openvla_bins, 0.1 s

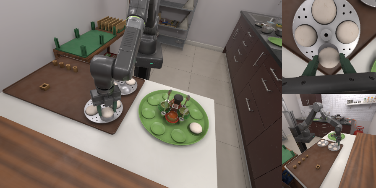R -148 75 640, -10 73 67, 90 -22 38, 53. Base. Camera 552, 10 -73 -67

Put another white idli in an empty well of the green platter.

142 127 122 128 131 131 118 128 128 128
